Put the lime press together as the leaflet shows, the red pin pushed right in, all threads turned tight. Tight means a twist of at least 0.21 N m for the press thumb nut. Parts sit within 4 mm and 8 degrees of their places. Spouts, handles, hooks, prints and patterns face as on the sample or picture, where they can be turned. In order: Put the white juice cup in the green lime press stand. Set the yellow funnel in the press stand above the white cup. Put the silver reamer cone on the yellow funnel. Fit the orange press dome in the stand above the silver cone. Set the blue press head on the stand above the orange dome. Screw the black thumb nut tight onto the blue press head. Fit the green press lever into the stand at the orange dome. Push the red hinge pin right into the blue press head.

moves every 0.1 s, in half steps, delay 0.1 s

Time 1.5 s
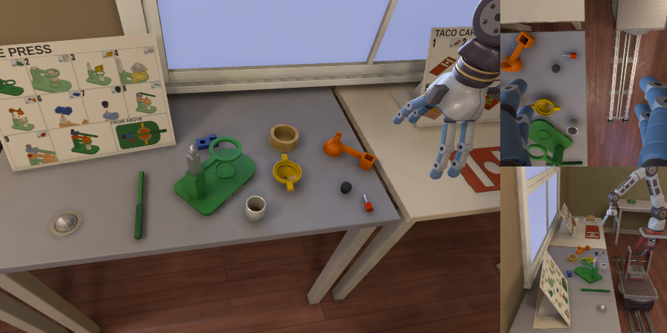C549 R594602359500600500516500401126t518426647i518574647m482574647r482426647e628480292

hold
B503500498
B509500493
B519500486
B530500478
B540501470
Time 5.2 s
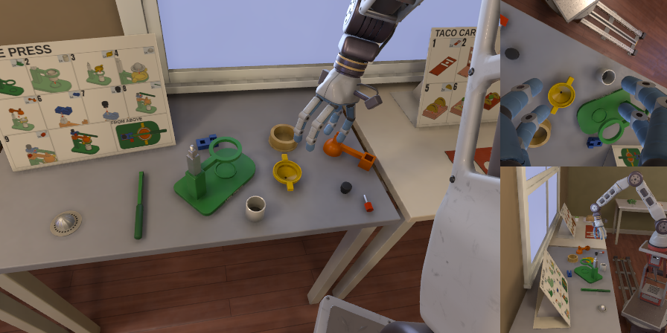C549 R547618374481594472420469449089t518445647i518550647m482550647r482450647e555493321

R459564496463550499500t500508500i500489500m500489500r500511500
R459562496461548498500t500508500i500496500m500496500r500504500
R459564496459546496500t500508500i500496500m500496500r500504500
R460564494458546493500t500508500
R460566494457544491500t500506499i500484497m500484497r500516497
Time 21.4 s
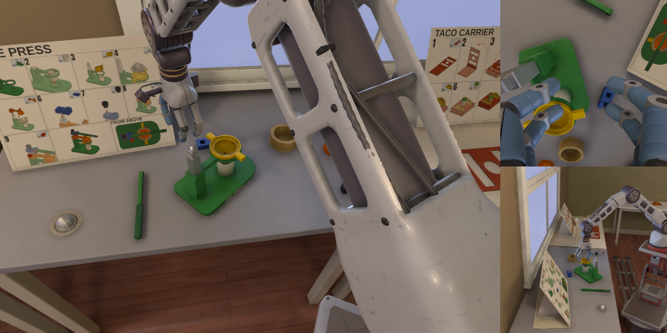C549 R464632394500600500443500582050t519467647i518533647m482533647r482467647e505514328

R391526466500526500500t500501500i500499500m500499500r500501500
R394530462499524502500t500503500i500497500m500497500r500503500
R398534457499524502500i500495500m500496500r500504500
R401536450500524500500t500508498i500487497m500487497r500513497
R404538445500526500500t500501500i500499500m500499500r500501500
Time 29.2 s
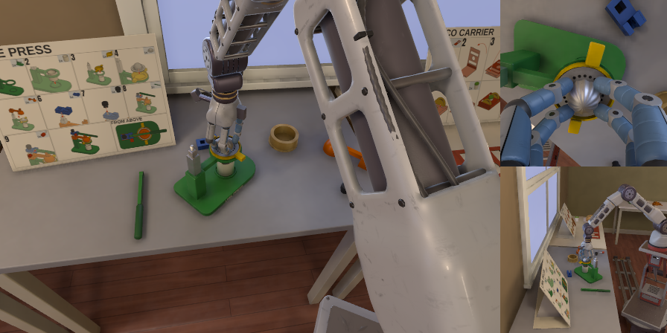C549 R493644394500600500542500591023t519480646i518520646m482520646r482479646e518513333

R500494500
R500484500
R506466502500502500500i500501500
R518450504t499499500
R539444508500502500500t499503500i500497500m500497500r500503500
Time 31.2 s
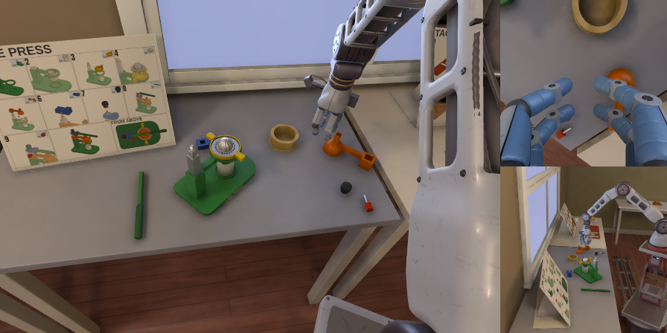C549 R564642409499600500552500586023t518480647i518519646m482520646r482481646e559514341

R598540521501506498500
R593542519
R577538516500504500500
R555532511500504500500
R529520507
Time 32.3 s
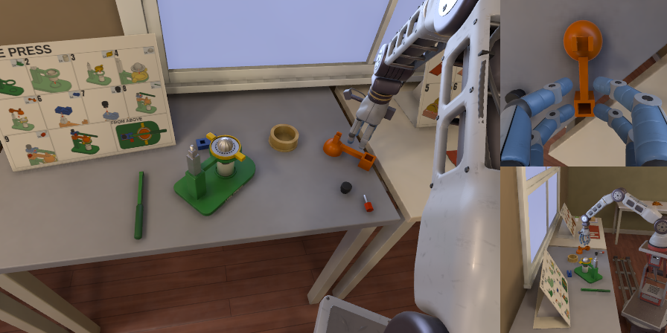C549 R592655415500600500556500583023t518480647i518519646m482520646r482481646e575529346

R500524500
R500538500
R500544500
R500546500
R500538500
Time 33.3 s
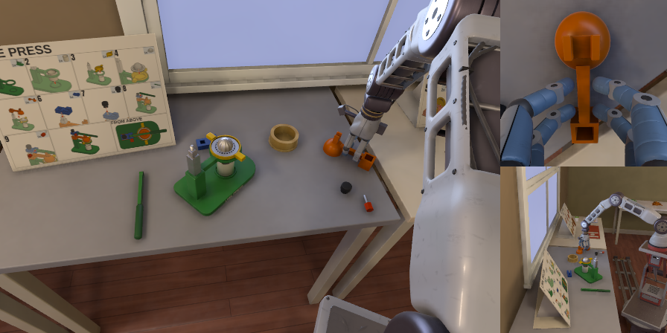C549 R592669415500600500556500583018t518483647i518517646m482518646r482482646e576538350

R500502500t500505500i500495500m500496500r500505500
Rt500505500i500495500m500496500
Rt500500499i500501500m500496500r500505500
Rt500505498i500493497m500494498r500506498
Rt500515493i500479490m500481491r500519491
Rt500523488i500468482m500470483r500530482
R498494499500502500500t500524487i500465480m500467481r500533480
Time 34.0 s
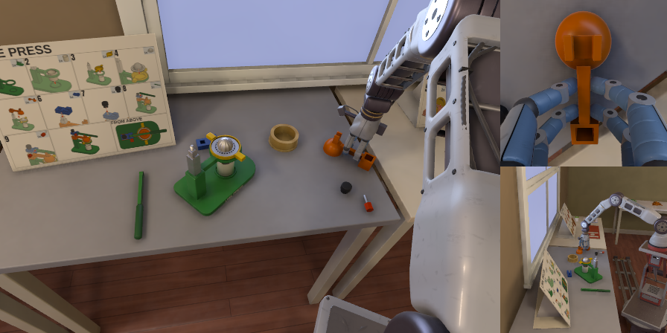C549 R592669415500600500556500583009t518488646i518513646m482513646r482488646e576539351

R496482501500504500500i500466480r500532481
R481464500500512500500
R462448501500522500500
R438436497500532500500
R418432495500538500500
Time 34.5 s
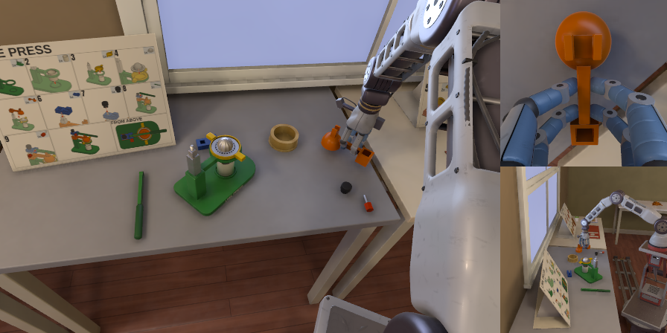C549 R587662415500600500565500576008t518489646i518513646m482512646r482489646e573534349

R404434491500542500500
R401438490500542500500
R400440485500540500500
R399442483500540500500
R399442481500540500500
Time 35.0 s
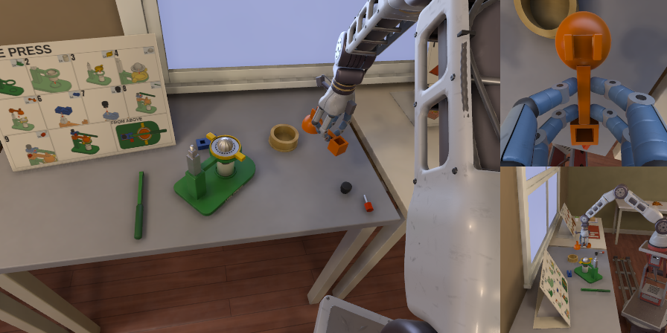C549 R563646412500600500587500549008t518489646i518513646m482512646r482489646e559519344

R400444479499540502500
R399446474499540502500
R399446474499540502500
R400448472500540500500
R400448471500540500500
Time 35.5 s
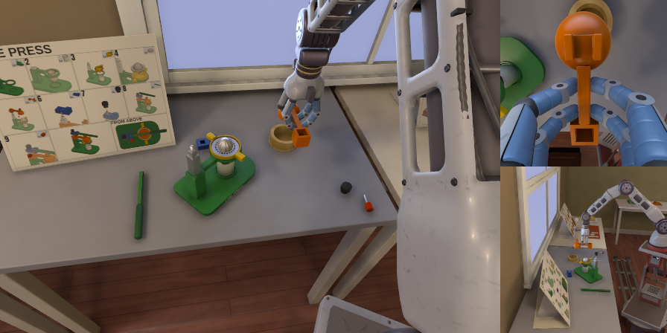C549 R538632406500600500599500516008t518489646i518513646m482512646r482489646e545508336

R400450466500540500500
R398450464499540502500
R399454460499540502500
R400456458499542502500
R399460455500544500500
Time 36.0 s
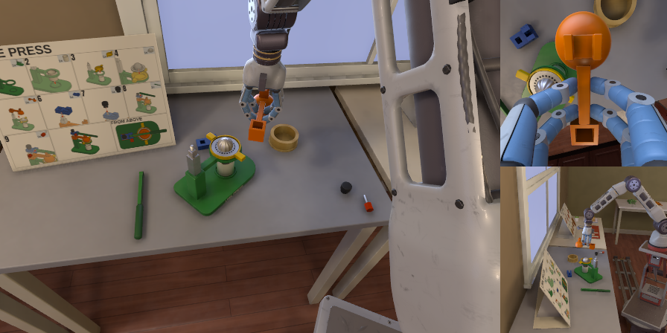C549 R512621397500600500598500482008t518489646i518513646m482512646r482489646e533500326

R400466452500546500500
R402478450500546500500
R413492451499546502500
R429506461499540502500
R453514470499532502500
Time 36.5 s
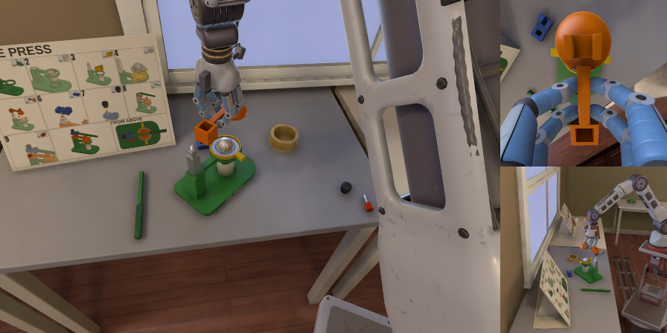C549 R488615386500600501584500445008t518489646i518513646m482512646r482488646e522495317

R474514483500520500500
hold
R498500499
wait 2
R500500500
R498504499
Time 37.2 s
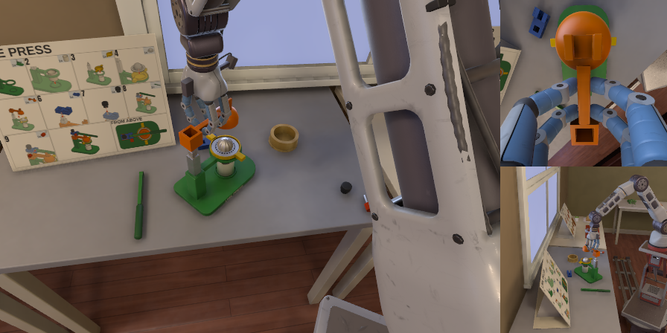C549 R484617383500600501577501436008t518489646i518513646m482512646r482489646e518496316

R498508499
R498512499501498498500
R500512500
R500512500
R502510501
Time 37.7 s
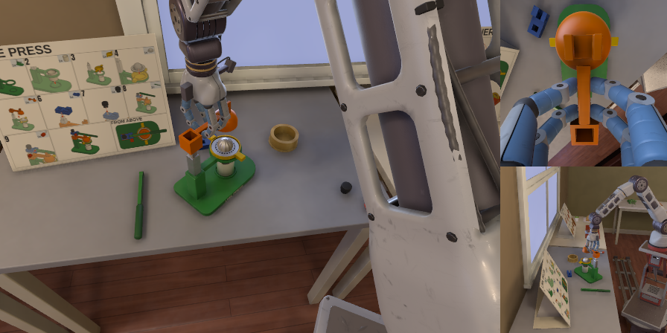C549 R483620383501600501577500436008t518489646i518513646m482512646r482489646e517497317

R500510500
R500510500
R500510500
R500512500
R500512500
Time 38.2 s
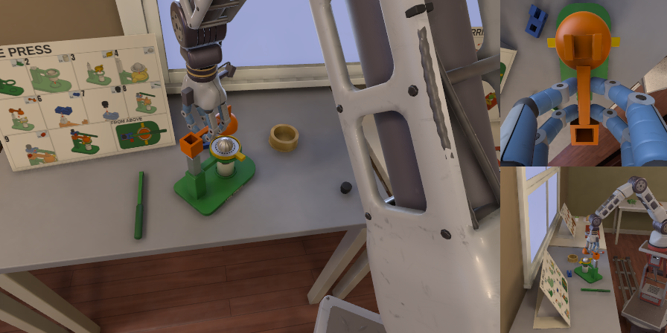C549 R483623383501600501577500436008t518489646i518513646m482512646r482489646e517498318

R500512500
R500510500
R500510500
R500510500
R500512500
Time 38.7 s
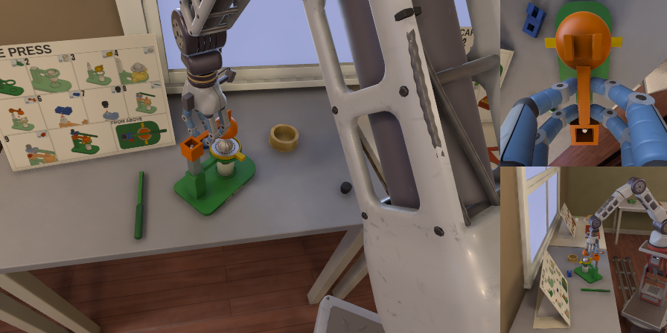C549 R483626383501600501577500436008t518489646i518513646m482512646r482489646e516500320

R500512500
R500512500
R500510500
R500510500
R500510500
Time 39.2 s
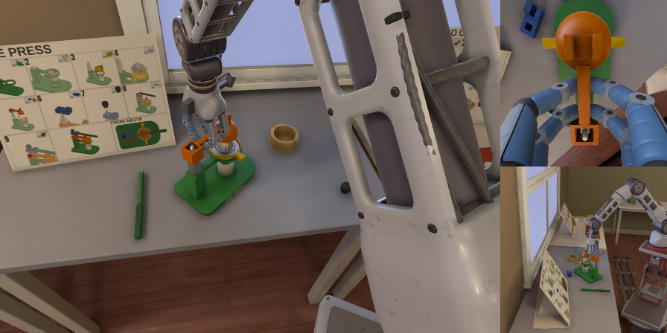C549 R483629383501600501577500436008t518489646i518513646m482512646r482489646e515501321

R500512500
R500512500
R500510500
R500510500
R500512500
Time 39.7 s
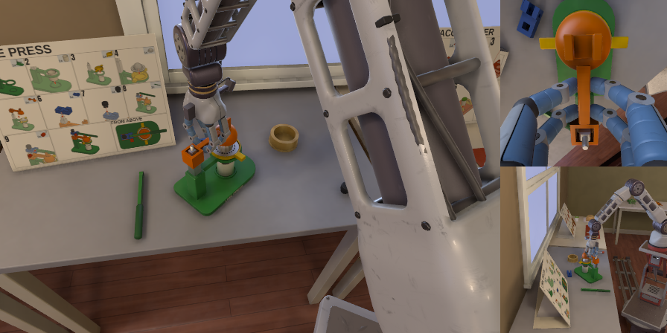C549 R483632383501600501577500436008t518489646i518513646m482512646r482489646e514503322

R500512500
R500512500
R500510500
R500510500
R500510500
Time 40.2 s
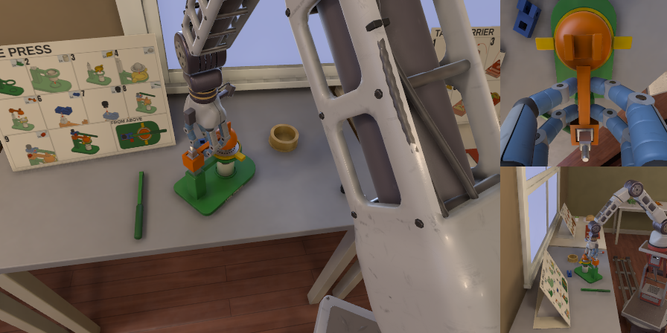C549 R483636383501600501577500436008t518489646i518513646m482512646r482489646e514504324

R500512500
R501512498
R501510498
R500510500
R500512500
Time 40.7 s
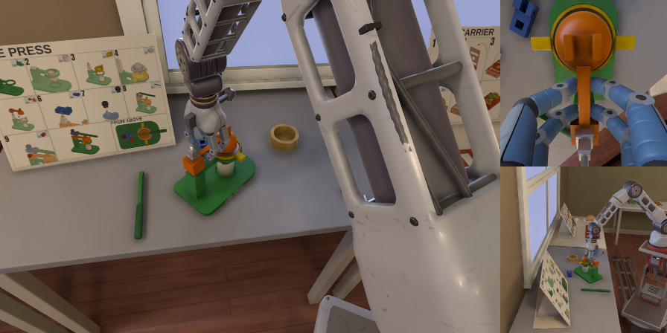C549 R483639382501600501577500436008t518489646i518513646m482512646r482489646e513506325

R500512500
R502508501
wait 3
Rt500516492i500475488m500476488r500523488
Rt500505498i500492497m500492497r500507497
R500500500t500499500i500500501m500500501r500500501
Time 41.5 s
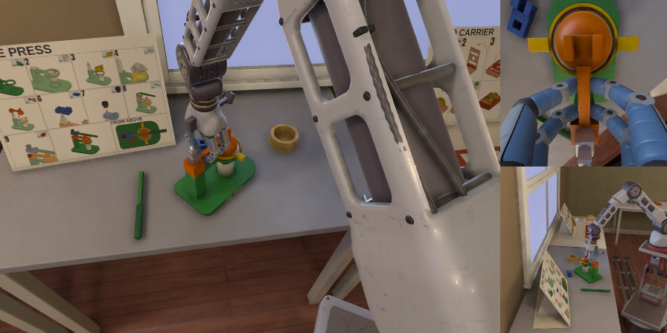C549 R484641383501600501577500436008t518489646i518513646m482512646r482488646e513507326

Ri500501500m500501500r500499500
R500500500
Rt500500499i500500499m500500499r500500499
Rt500497499i500503499m500503499r500498499
Rt500493500i500506500m500506500r500494500
Ri500506500
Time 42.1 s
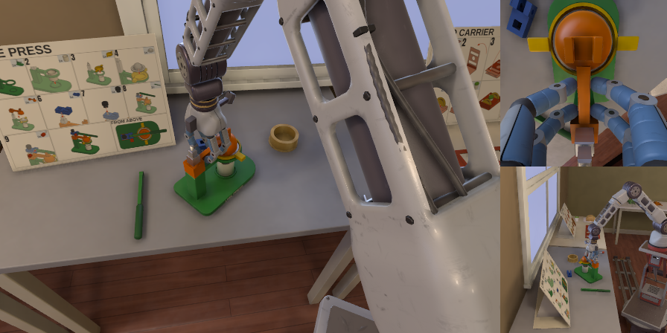C549 R484641383501600501577500436015t518485646i518516646m482516646r482485646e513507326

Ri500503501m500503501
R500494500
R500484500
R495464503500496500500
R488444511500488500500
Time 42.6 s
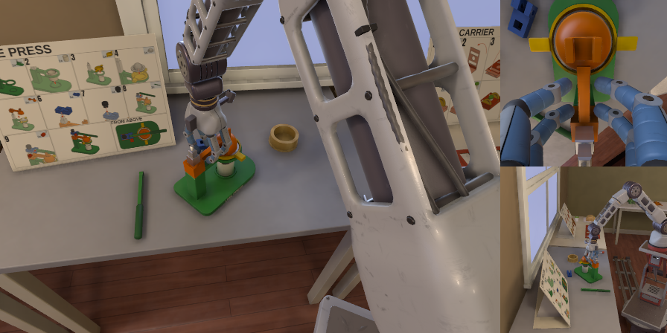C549 R484639383501600501577500436025t518480646i518521647m482520647r482480646e513506325

R477434526500476500500t500496500i500504500m500504500r500496500
R466438548500460500500t500493500i500507500m500507500r500492500
R460462567500448500500t500490500i500510500m500510500r500490500
R461490584498440499500t500489500i500511500m500511500r500489500
R471518592498438499500t500489500i500512500m500512500r500488500
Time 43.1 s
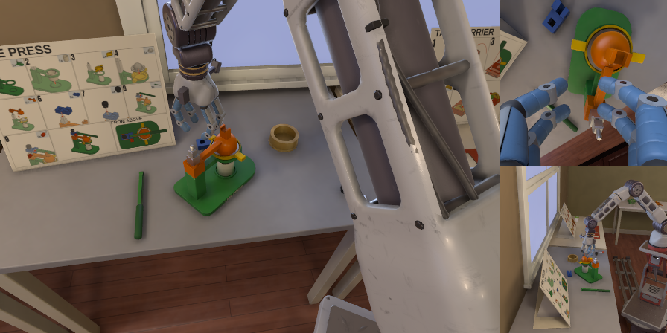C549 R477626391500600501591500458038t518473646i518527647m482526647r482473646e513505324

R483540593499440502500t500489500i500512500m500512500r500488500
R496560585499446502500t500489500i500512500m500512500r500488500
R507576578500452500500t500491500i500509500m500510500r500491500
R513588565502460501500t500495500r500494500
R515594551502466501500
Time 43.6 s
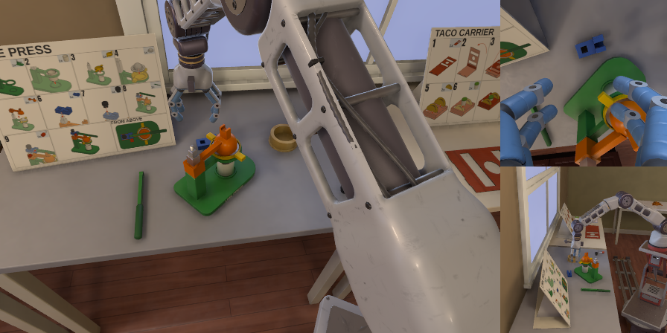C549 R474636413500600499600500506072t518456646i518544647m482544647r482456647e509527339

R515596538502472501500
R512598527502478501500
R509584518501484503500
R505564510500490500500
R503536505
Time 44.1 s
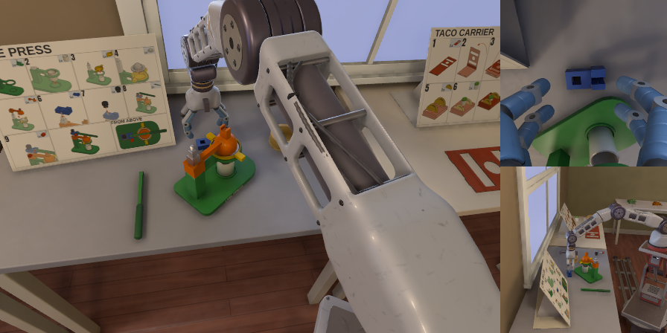C549 R477661422500600500595501530076t518454646i518546647m482546647r482454647e510551348

R500516500
hold
hold
hold
R500510500
R500522500
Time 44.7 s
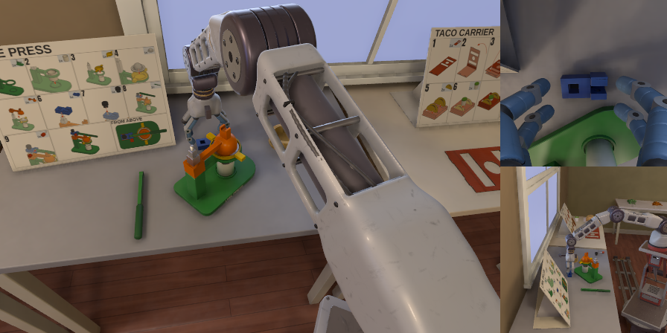C549 R478665423500600500595500531076t518454646i518546647m482546647r482454647e509552348

R500534500
R500536500
R500530500
R500520500t500502500i500499500m500499500r500502500
R500512500t500505500i500496500m500496500r500505500
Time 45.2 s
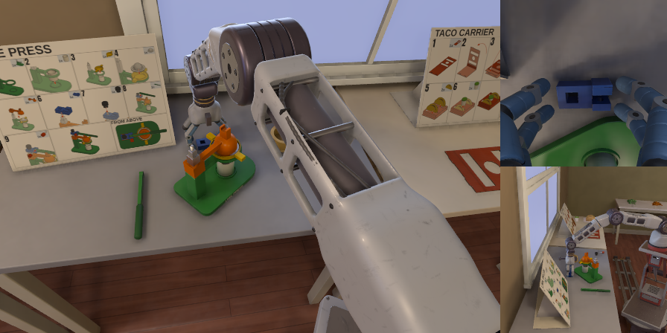C549 R478672423500600500595500531076t518454646i518546647m482546647r482454647e509558349

Rt500505500
R500502500t500505500i500496500m500496500r500505500
R500502500t500505500i500495500m500495500r500505500
Rt500505500m500495500r500505500
Rt500505500i500495500m500495500r500505500
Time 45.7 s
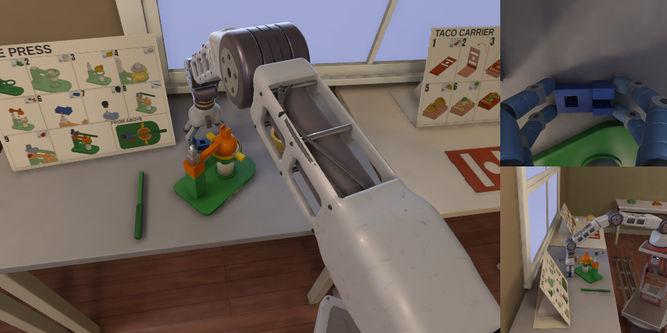C549 R478673423500600500595500531065t518460646i518541647m482542647r482460647e509559350

Rt500501500i500498500m500498500r500502500
Rt500504499i500493499m500493499r500507499
Rt500508499i500487498m500487498r500512498
R500494500t500510499i500485498m500485498r500514498
R500482500
R497458497500496500500
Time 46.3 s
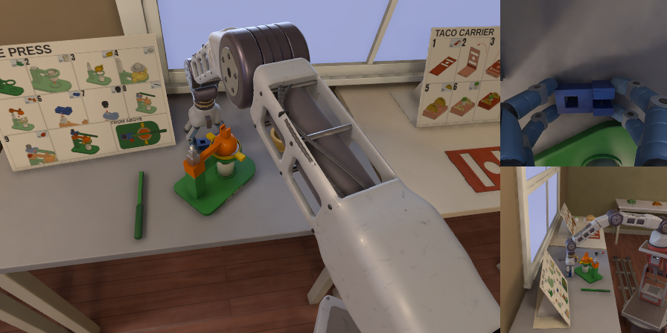C549 R478673422500600500595500531061t519462647i518539647m482539647r482463646e509559350

R492432491500494500500
R488412479500490500500
R484400470500488500500
R481398460500486500500
R479398454500484500500
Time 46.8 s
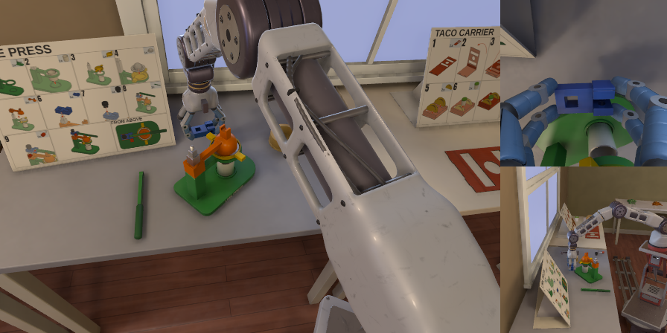C549 R475654418500600501593500538061t519463647i518539647m482539647r482463646e509543346

R481402446498482499500
R484406438498482499500
R488412431498480499500
R493416424500478500500
R501426418500474500500
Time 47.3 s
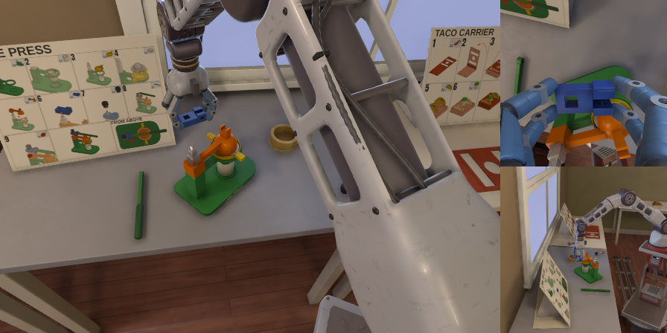C549 R471630403500600500585500552061t519463647i518539647m482539647r482463646e509519333

R511440411500472500500
R521460408498470499500
R529482408498470499500
R532502426498474499500
R526512450498482499500
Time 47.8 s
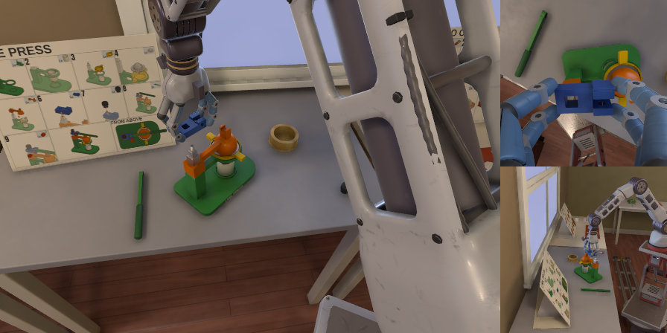C549 R475620381500600501570500572061t519463647i518539647m482539647r482463646e513499318

R515512473498488499500
R506506487
hold
R500500500
hold
hold
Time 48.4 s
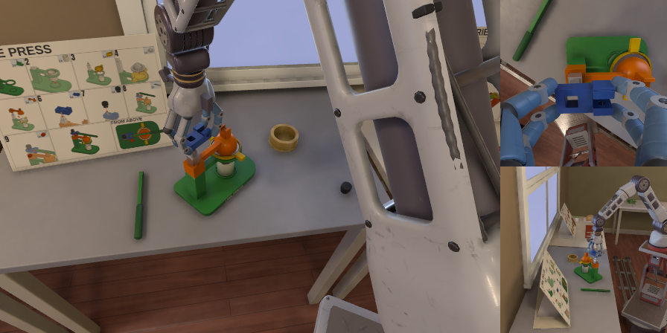C549 R478622376500600500564500576061t519463647i518539647m482539647r482463646e514496314

hold
R500502500502500501500
R500506500503502503500
R501510498503502503500
R502512501
R500512500502500501500
R500512500
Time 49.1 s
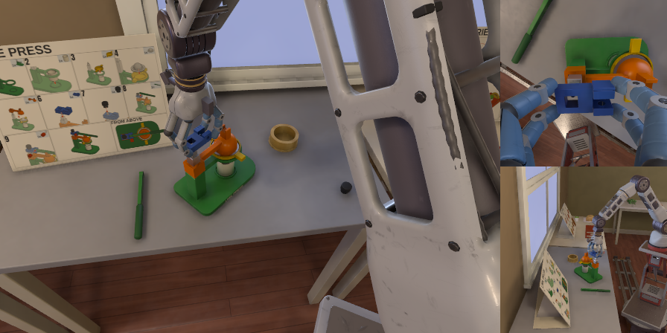C549 R478623376498600502565500576061t519463647i518539647m482539647r482463646e514496315

R501512498
R500512500
R499512502
R500512500
R500512500
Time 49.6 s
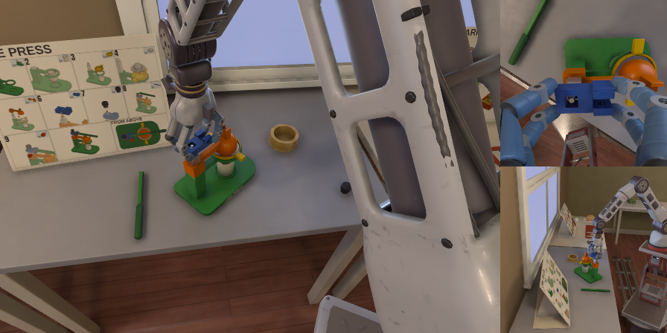C549 R478627376498600502565499576061t519463647i518539647m482539647r482463646e514497316

R500510500
R500512500
R500512500
R500510500
hold
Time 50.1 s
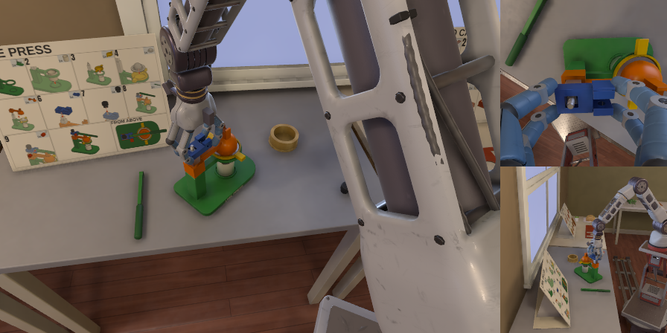C549 R478630376498600502565499576060t519462647i518539647m482539647r482463646e513499317

hold
Rt500505499i500492499m500493499r500507499
Rt500501500i500499500m500499500r500501500
R500500500t500499500i500501500m500501500r500499500
hold
Rt500499500i500501500m500501500r500499500
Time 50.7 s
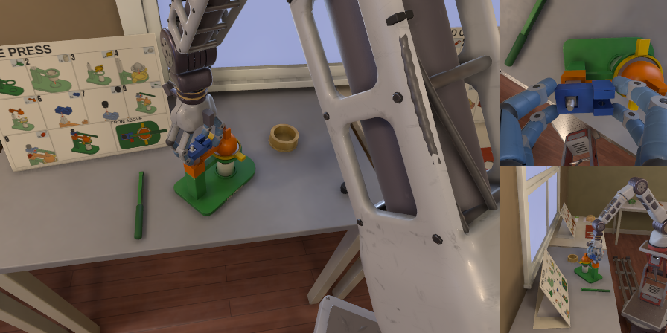C549 R478630376498600502565500576064t519461647i518541647m482541647r482461646e513499317

Rt500499500r500499500
Rt500495500i500504500m500504500r500495500
Rt500493500i500506500m500506500r500493500
Ri500505500m500505500
Ri500502500m500502500r500497500
R500494500
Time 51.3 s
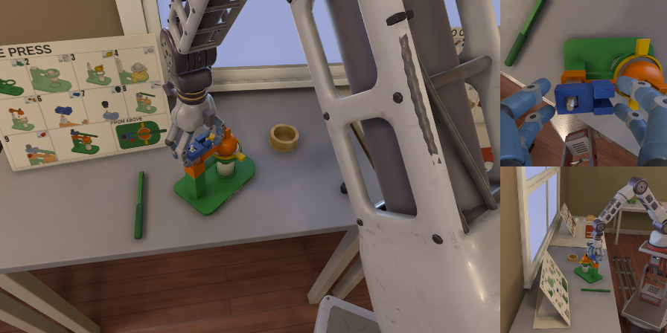C549 R478630376498600502565499576076t519454647i518546647m482546647r482454646e513499317

R502482501
R511470497500492500500
R528460492500482500500
R554466488500470500500t500504500i500497500m500497500r500504500
R580484485500458500500t500507500i500493500m500493500r500507500
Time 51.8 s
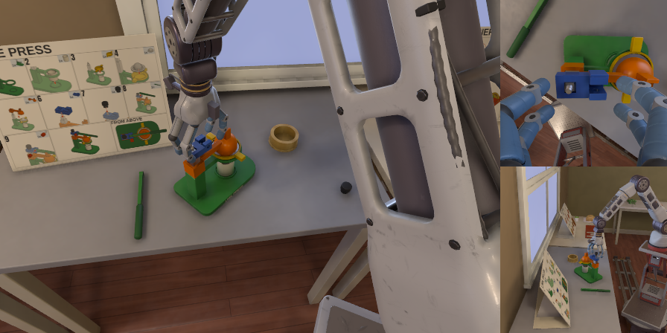C549 R481624375498600502559499581076t519454647i518546647m482546647r482454646e515496315

R599508485499450497500t500510500i500490500m500490500r500510500
R609522486499448497500t500511500i500489500m500489500r500511500
R612532489501450498500t500511500i500489500m500489500r500512500
R613538494501452498500t500511500i500489500m500488500r500512500
R612540498501454498500t500511500i500488500m500488500r500512500
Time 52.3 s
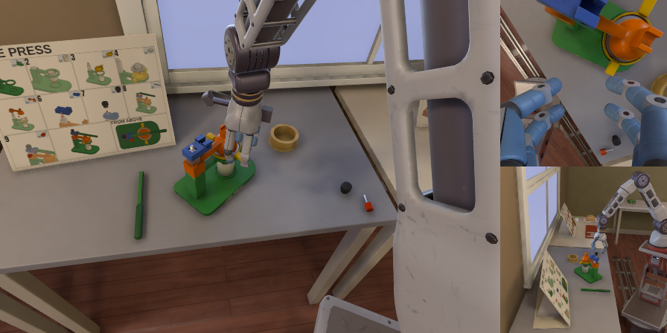C549 R507627371498600502521499598047t519469647i518532647m482532647r482469647e527491314

R611542501501454498500t500511500i500488500m500488500r500512500
R610544503501454498500t500503499i500496499m500496499r500503499
R610546505499456497500t500506498i500491497m500491497r500508497
R608548509499456497500t500503500i500497500m500498500r500502500
R607548513501454498500t500501500i500498500m500499500
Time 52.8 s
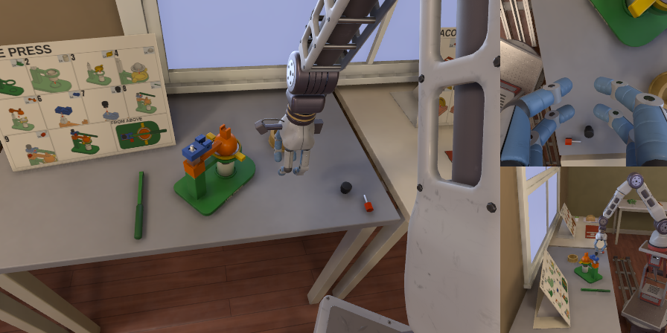C549 R535638372498600501482499598021t519481646i518518645m482518645r482482645e541494322

R606550517501454498500t500503499i500495499m500495499r500505499
R605550519501454498500t500500501i500499501m500499501r500500501
R604552522501454498500t500502500i500498500m500498500r500502500
R603552524501454498500t500499501i500502501m500502501r500498501
R598554527501454498500
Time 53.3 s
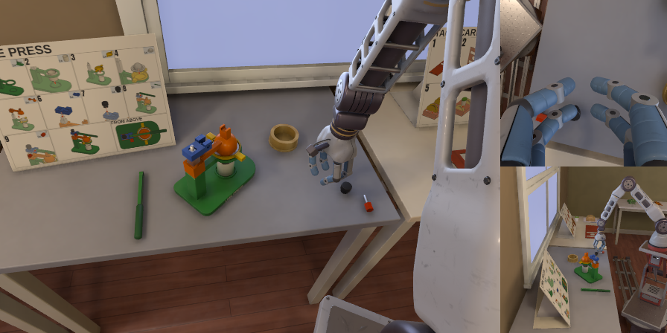C549 R562651376499600500445499584016t519483646i518516646m482516646r482484646e556503332

R592554527501454498500
R574548525501458498500
R553538519501466498500
R528524511501478498500
hold
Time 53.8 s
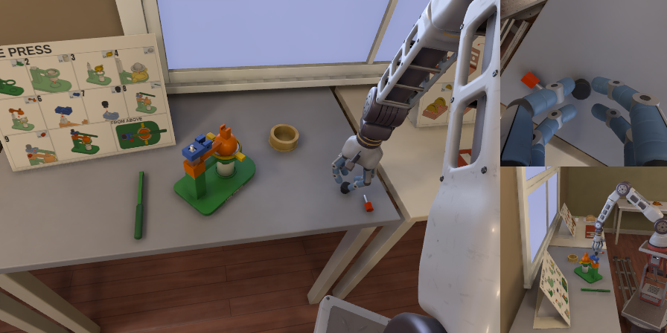C549 R580663382499600500420500560018t519483646i518517646m482517646r482483646e570515339

R502502501
hold
R500500500
R500500500
R500508500
R500518500
R500528500
